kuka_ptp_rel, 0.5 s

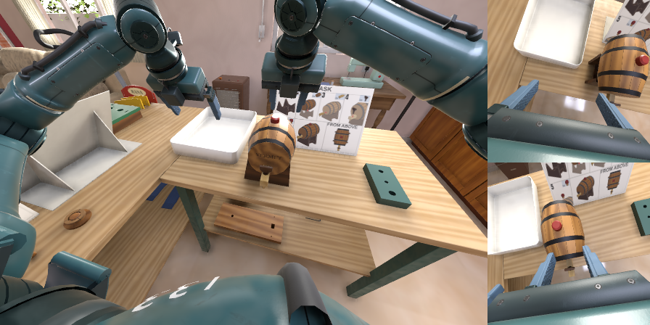R joints 103 7 -72 83 70 -102 -109, 524 28 329, 52 1 -85, 2 -100 0, 52. L joints 95 57 -64 114 79 -100 55, 479 256 304, 50 1 -87, 3 -100 0, 110. Torso joints 348. Base. Camera 111 23 485, 73 20 -65, 27 -96 0

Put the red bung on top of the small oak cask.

END
